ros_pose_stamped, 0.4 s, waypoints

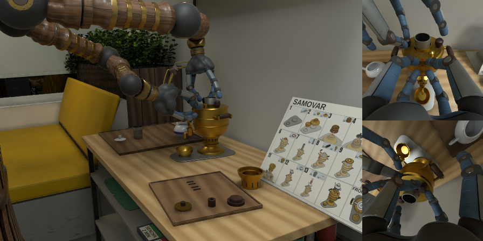R 768 71 229, 1 -21 -98, 100 3 0, 24, tips 0 -19 176, 116 0 177, -2 24 178, -116 0 177. L 684 17 195, 90 -1 -44, 30 -71 64, 30, tips 0 25 179, 25 0 179, 0 -25 179, -25 0 179. Base. Camera 38 -1150 451, 44 87 -22, 89 -46 -4
right_pose: {position: {x: 0.7683, y: 0.0710, z: 0.2292}, orientation: {x: 0.693, y: 0.714, z: -0.072, w: 0.076}}
right_gripper: {position: 0.0237}
right_thumb: {thumb_x: 0.0000, thumb_y: -0.0195, thumb_z: 0.1762}
right_index: {index_x: 0.1159, index_y: 0.0002, index_z: 0.1771}
right_middle: {middle_x: -0.0020, middle_y: 0.0238, middle_z: 0.1782}
right_ring: {ring_x: -0.1158, ring_y: 0.0000, ring_z: 0.1772}
left_pose: {position: {x: 0.6844, y: 0.0168, z: 0.1947}, orientation: {x: 0.785, y: 0.320, z: 0.489, w: 0.207}}
left_gripper: {position: 0.0301}
left_thumb: {thumb_x: 0.0000, thumb_y: 0.0250, thumb_z: 0.1788}
left_index: {index_x: 0.0255, index_y: -0.0003, index_z: 0.1793}
left_middle: {middle_x: 0.0001, middle_y: -0.0247, middle_z: 0.1786}
left_ring: {ring_x: -0.0249, ring_y: 0.0000, ring_z: 0.1785}
base: {forward: 0.0000, left: 0.0000, turn_left: 0.000}

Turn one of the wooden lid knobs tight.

right_pose: {position: {x: 0.7680, y: 0.0653, z: 0.2303}, orientation: {x: 0.523, y: 0.846, z: -0.060, w: 0.085}}
right_thumb: {thumb_x: 0.0000, thumb_y: -0.0204, thumb_z: 0.1763}
right_index: {index_x: 0.1158, index_y: 0.0002, index_z: 0.1771}
right_middle: {middle_x: -0.0030, middle_y: 0.0228, middle_z: 0.1772}
right_ring: {ring_x: -0.1157, ring_y: 0.0000, ring_z: 0.1773}
left_pose: {position: {x: 0.6860, y: 0.0173, z: 0.1932}, orientation: {x: 0.786, y: 0.320, z: 0.488, w: 0.206}}
left_gripper: {position: 0.0300}
left_index: {index_x: 0.0264, index_y: -0.0023, index_z: 0.1800}
left_middle: {middle_x: 0.0005, middle_y: -0.0252, middle_z: 0.1786}
left_ring: {ring_x: -0.0250, ring_y: 0.0000, ring_z: 0.1785}
base: {forward: 0.0000, left: 0.0001, turn_left: 0.000}
